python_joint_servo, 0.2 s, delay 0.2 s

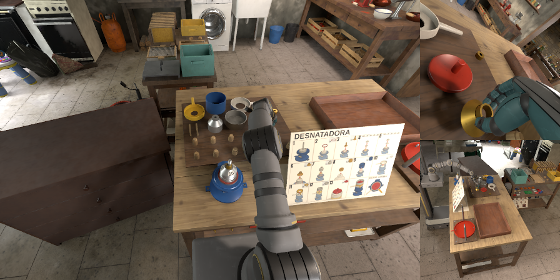R joints -1 66 -27 55 -7 37 58, 652 -196 71, 0 0 -100, 53 -85 0, 21, tips 13 22 104, 18 55 105, 4 56 105. Torso joints 572. Base. Head -6 49. Camera 18 151 741, 66 -7 -75, -10 -99 0
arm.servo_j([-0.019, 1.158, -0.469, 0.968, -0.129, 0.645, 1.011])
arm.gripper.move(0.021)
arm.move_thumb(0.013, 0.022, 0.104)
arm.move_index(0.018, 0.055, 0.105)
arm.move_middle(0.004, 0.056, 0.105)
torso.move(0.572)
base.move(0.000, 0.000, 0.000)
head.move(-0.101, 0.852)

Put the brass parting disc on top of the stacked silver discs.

arm.servo_j([-0.184, 0.874, -0.553, 1.241, -0.167, 0.722, 1.079])
arm.gripper.move(0.006)
arm.move_thumb(0.014, 0.032, 0.102)
arm.move_index(0.017, 0.049, 0.103)
arm.move_middle(0.004, 0.051, 0.103)
